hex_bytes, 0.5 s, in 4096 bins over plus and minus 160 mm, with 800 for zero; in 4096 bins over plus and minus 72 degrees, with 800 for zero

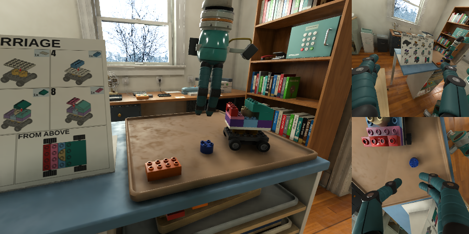R 62 78 352, -8 99 12, -8 11 -99, 35, tips 0 -27 146, 12 26 147, -12 26 147. L -543 -118 -197, 14 19 97, 97 -22 -10, 126, tips 0 75 145, 12 -74 147, -12 -74 147. Base. Head -45 17. Camera 1080, 0 29 96, 100 0 0

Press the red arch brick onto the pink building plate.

70578F4A4901771807B9C800800800800800800800800800800800800800800800000800800800800800800800800800800800800800800
